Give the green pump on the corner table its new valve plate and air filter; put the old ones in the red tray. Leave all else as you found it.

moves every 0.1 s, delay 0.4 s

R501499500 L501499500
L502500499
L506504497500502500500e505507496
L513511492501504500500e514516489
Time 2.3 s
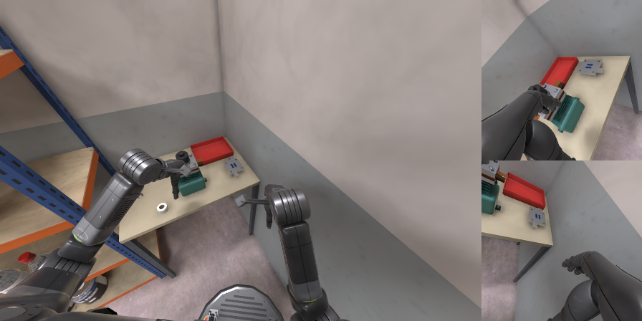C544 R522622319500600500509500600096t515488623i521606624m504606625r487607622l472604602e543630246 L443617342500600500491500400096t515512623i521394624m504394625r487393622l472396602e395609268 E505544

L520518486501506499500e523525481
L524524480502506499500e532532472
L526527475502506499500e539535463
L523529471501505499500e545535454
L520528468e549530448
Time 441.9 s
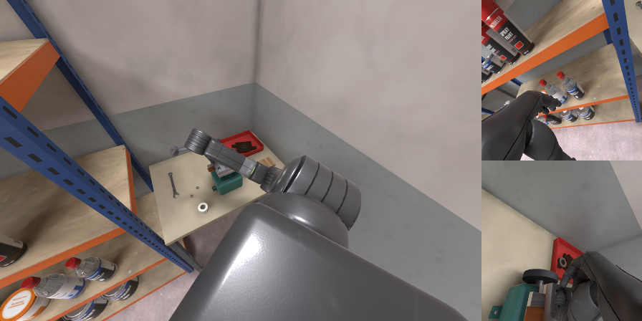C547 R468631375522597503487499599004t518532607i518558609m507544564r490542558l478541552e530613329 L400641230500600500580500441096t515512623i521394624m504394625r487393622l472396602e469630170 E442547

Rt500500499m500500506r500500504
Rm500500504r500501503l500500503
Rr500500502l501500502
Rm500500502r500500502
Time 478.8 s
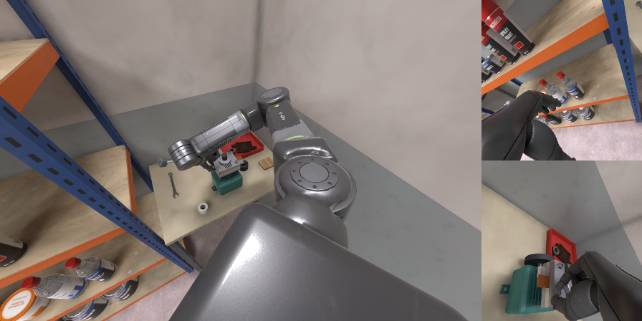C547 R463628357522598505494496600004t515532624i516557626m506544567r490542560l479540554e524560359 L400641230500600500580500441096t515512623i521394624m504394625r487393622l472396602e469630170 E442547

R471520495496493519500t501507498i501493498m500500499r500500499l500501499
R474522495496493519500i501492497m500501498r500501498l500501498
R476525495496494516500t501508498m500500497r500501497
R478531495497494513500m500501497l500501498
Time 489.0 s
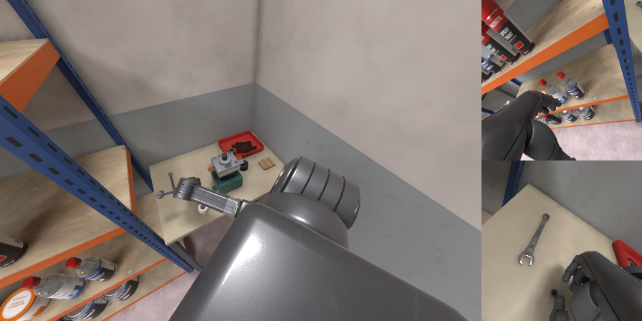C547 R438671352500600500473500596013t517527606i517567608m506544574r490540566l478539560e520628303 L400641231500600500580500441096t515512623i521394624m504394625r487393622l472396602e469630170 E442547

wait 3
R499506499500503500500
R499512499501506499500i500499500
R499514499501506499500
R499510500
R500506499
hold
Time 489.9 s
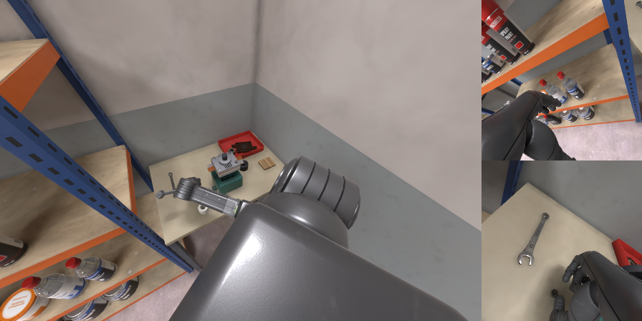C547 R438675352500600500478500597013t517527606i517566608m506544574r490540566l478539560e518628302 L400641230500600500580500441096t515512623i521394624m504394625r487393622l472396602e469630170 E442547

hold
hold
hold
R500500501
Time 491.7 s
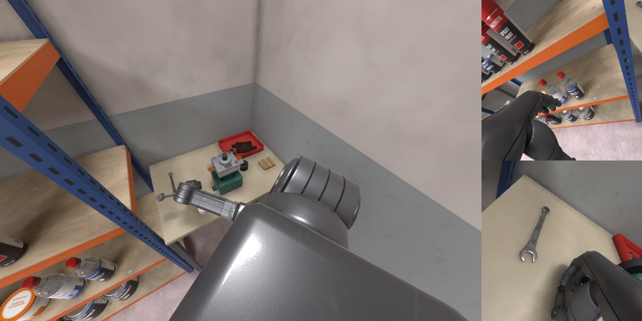C547 R438677352500600501479499598002t518533606i518558608m506544572r490540564l479539558e517628301 L400641231500600500580500441096t515512623i521394624m504394625r487393622l472396602e469630170 E442547

Rm500500497r500500497l500500498
hold
Rm500500497r499501498l500501498
hold
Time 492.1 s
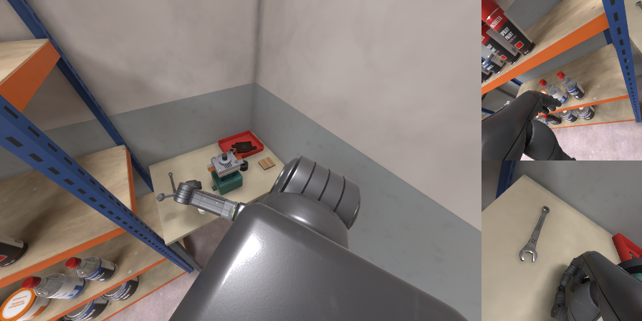C547 R438677353500600501479499598002t518534606i519558608m506544569r491540561l479539555e517628301 L400641231500600500580500441096t515512623i521394624m504394625r487393622l472396602e469630170 E442547

hold
R500497500m500501498r500501499l500501499
R499493499
R497484499
R493474497
R487460494e490496510
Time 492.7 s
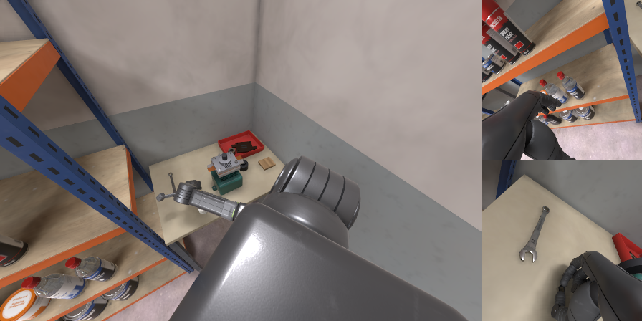C547 R438677352500600501479500598002t518534606i519558608m506544565r490541558l478541553e517628301 L400641231500600500580500441096t515512623i521394624m504394625r487393622l472396602e469630170 E442547

R485452492500499500500e486495512
R494451496500496499500e494495514
R508457499500492498500
R520466503502486497500
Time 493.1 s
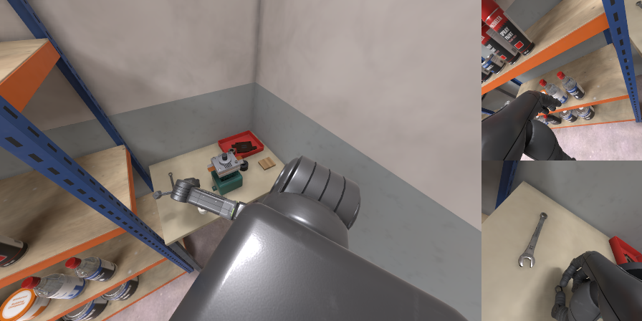C547 R435668351500600501479500598002t518534606i519557608m506545564r490542558l478541552e516628302 L400641231500600500580500441096t515512623i521394624m504394625r487393622l472396602e469630170 E442547

R525473505503482496500
R529477507503480495500
R532477508503479495500
R535476509503479495500t501504498i501496498r500501499
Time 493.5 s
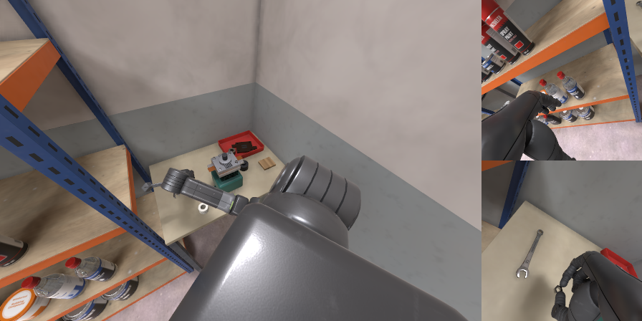C547 R437651350502600502470499595002t518534606i519557608m506545564r490542558l478541552e517626307 L400641231500600500580500441096t515512623i521394624m504394625r487393622l472396602e470630170 E442547

R537476510503479496500
R538477510503479495500
R537478509503479495500
R533480507503480495500e546470520
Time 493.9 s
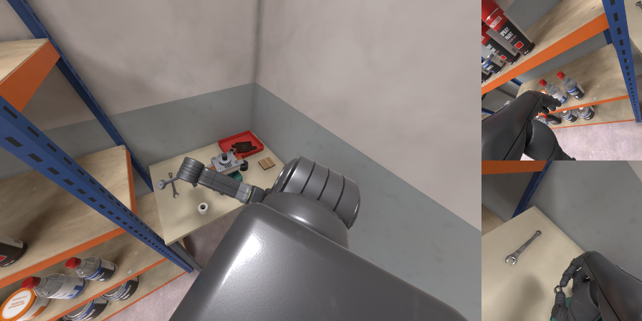C547 R449642353507599508445497583002t518534606i519557608m506545564r490542558l478541552e532622315 L400641230500600500580500441096t515512623i521394624m504394625r487393622l472396602e469630170 E442547

R529481507503480496500e544468517
R527483506503482496500
R526485506502486497500
R520493505501492498500
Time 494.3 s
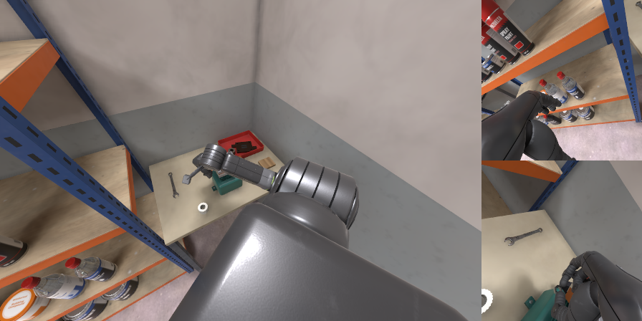C547 R463634357510598515423498564002t518534606i519557608m506545564r490543557l478541552e550613323 L400641230500600500580500441096t515512623i521394624m504394625r487393622l472396602e469630170 E442547

R513501504
R506504502500499499500
hold
hold
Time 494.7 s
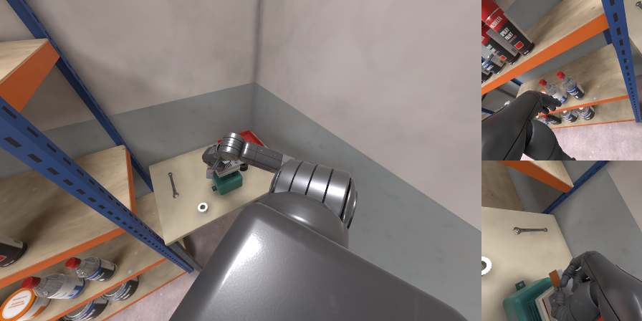C547 R474628360510597520412500548002t518534606i519557608m506545564r490543557l478541552e564602326 L400641230500600500580500441096t515512623i521394624m504394625r487393622l472396602e469630170 E442547

hold
hold
R498499499
R497499499
hold
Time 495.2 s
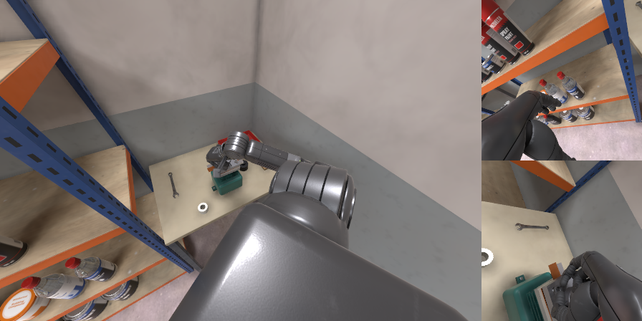C547 R475629360511597520412500547002t518534606i519557608m506545564r490543557l478541552e566602325 L400641230500600500580500441096t515512623i521394624m504394625r487393622l472396602e469630170 E442547

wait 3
R499498499499500501500
R500499501494498503500
R500499503489496506500
R500499503491497505500
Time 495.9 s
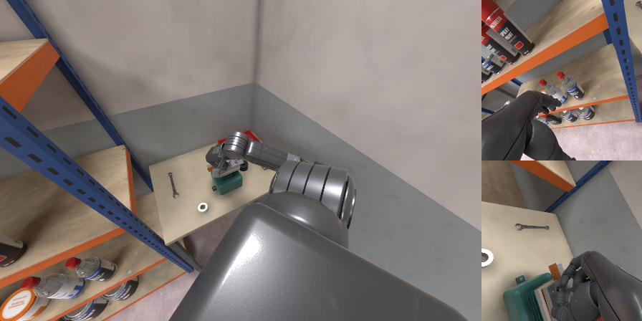C547 R475629360511597520412500547002t518534606i519557608m506545564r490543557l478541552e565602325 L400641230500600500580500441096t515512623i521394624m504394625r487393622l472396602e469630170 E442547

hold
hold
hold
R499500500
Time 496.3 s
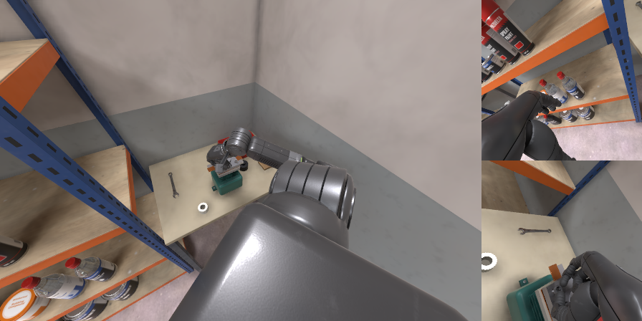C547 R475629361505599510410500544002t518534606i519557608m506545564r490543557l478541552e567601325 L400641230500600500580500441096t515512623i521394624m504394625r487393622l472396602e469630170 E442547

hold
R500501501
R499502500
R499503500
R498503499
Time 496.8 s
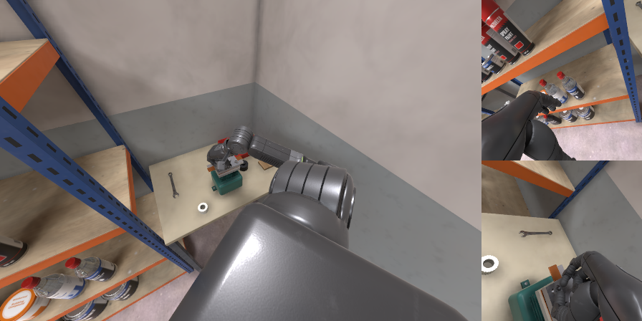C547 R475629361504599510410500544002t518534606i519557608m506545564r490543557l478541552e567601325 L400641230500600500580500441096t515512623i521394624m504394625r487393622l472396602e469630170 E442547

hold
hold
R499500500
Rt501502500i500497499m500500501r500500501
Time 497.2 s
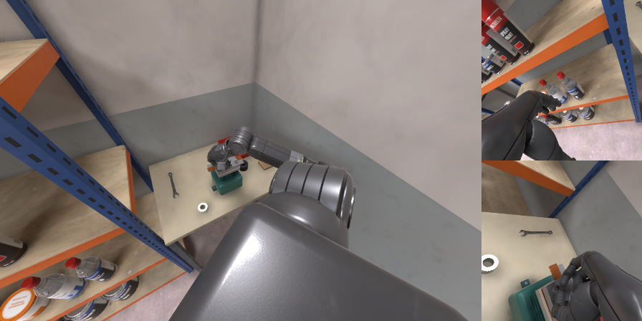C547 R475630361504599510410499544002t518534606i519557608m506545564r490543557l478541552e567601324 L400641230500600500580500441096t515512623i521394624m504394625r487393622l472396602e469630170 E442547

Rm500500502r500499502l501499501
Rt500501500m500499503l501499502
Rt499501500i500499500r500499502
Ri500499501m500499509r500499507l500499507
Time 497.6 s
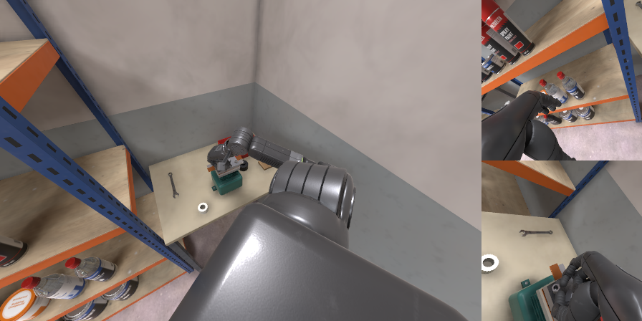C547 R475630361504599510410499544002t518534606i519557608m506545564r490543557l478541552e567601324 L400641230500600500580500441096t515512623i521394624m504394625r487393622l472396602e469630170 E442547

Rt499504501i500497501r500499507l500499506
Rm500500506
Rt500504500
R499493500i500499500
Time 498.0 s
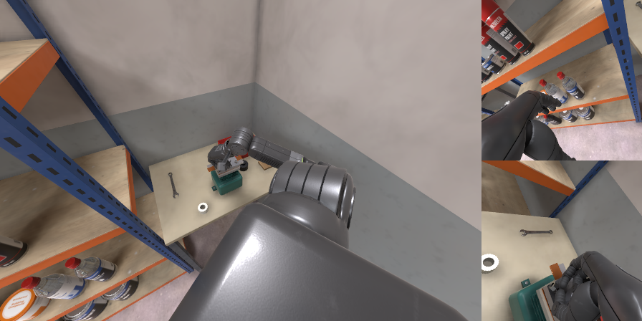C547 R475631361504599510410500544000t518536606i519554607m506544567r490541560l479540554e567601324 L400641230500600500580500441096t515512623i521394624m504394625r487393622l472396602e469630170 E442547

R499484500t500502498i500497498m500500499r500500499l500500499
R498475500m500500497r500500497l500500498
R498470499l500500497
R498472500m500500497r500500497
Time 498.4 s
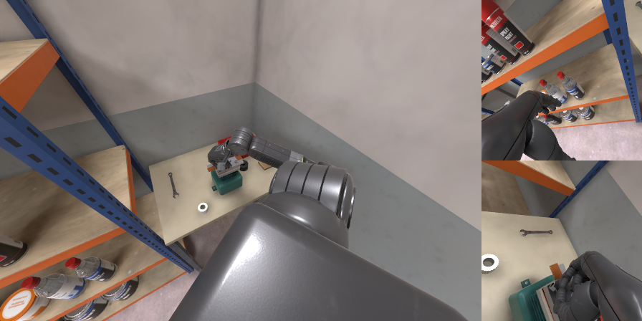C547 R475631361504599510410500544000t518540607i519552608m506543574r490540566l479539560e567601324 L400641230500600500580500441096t515512623i521394624m504394625r487393622l472396602e469630170 E442547

R499477499m500500497r500500497l501501498
R499486500r500501498
Rm500501498l500501499
Rl500500499
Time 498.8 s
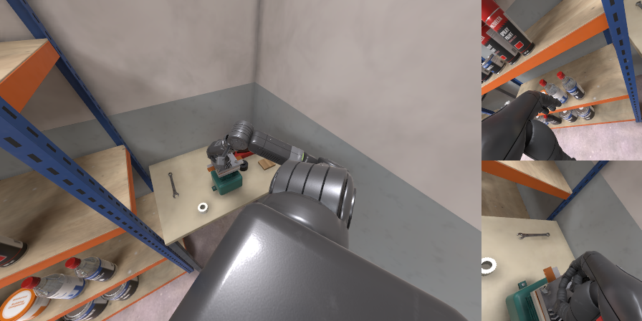C547 R475620361504599510410499544000t517540606i519551608m506543571r490540563l478539557e566598329 L400641230500600500580500441096t515512623i521394624m504394625r487393622l472396602e469630170 E442547

Rr499500499
hold
Rt500502500i500498500
Rt500497506i498506508
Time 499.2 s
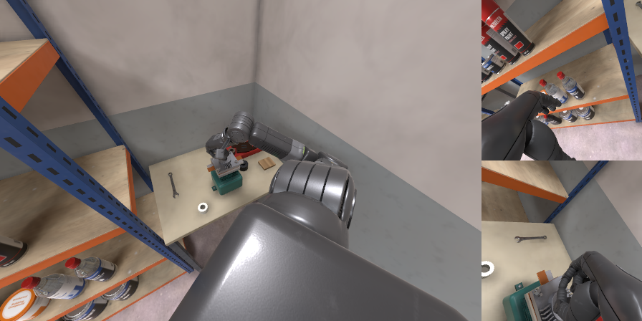C547 R475617361504599510410499544000t517540606i519551608m506544568r490541561l479540555e566596330 L400641230500600500580500441096t515512623i521394624m504394625r487393622l472396602e469630170 E442547

Rt500481516i496525517m500500502r500500501
Rt494462518i496545516m500499504r500500502l500500502
Rt497459512i497543508m500499504l501499503
Rt500467502i500527500m500500504r500500502l500499504
Rt502482497i501512497r500500502
Rr500500502l500500502
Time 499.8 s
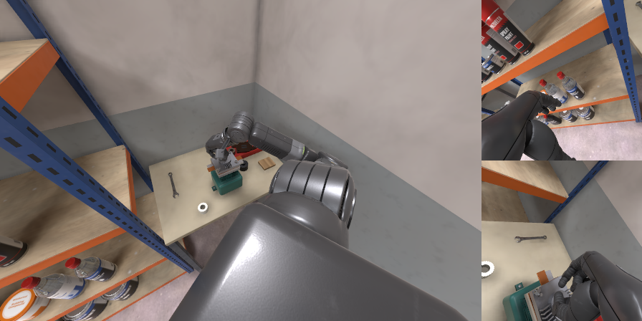C547 R475617361504599510410500544023t516522622i515576625m507544570r490541561l478540555e566596330 L400641230500600500580500441096t515512623i521394624m504394625r487393622l472396602e469630170 E442547

Ri500504499r500500502
hold
hold
R497501497503501499500t499508502i500497501
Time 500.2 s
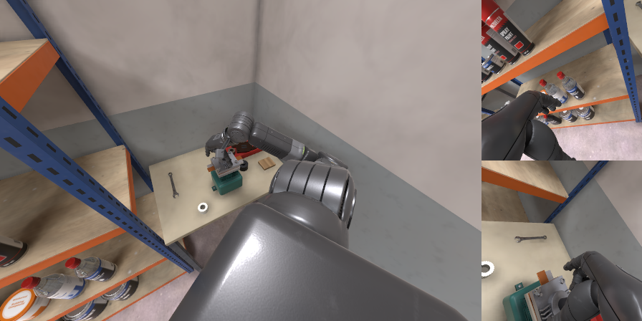C547 R475617361504599510410500544069t516489623i515601625m506544574r490541564l478539559e566596330 L400641230500600500580500441096t515512623i521394624m504394625r487393622l472396602e469630170 E442547

R496504495507502498500t499513502i500491502
R495507492511503497500t500517501i500486501
R494509490514504496500t500512500i500487500
R494508490515504496500t500510500i500490500
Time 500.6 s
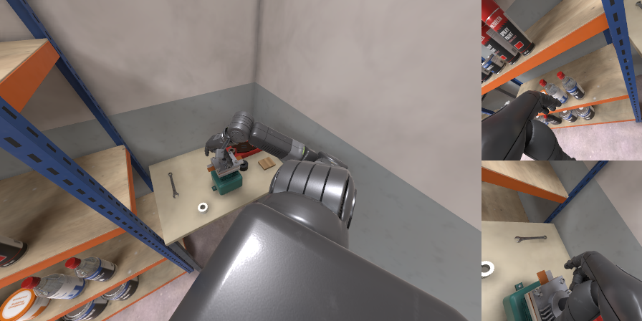C547 R475617361505599511411499545070t515489623i515605624m506544574r490541565l478539560e566596330 L400641230500600500580500441096t515512623i521394624m504394625r487393622l472396602e469630170 E442547

R494508491515504497500t500511500i500489500
R496508493510503498500t500514500i500488500
R497510495505502499500t500511500i500489500
R498507497502501499500t500509500i500488500
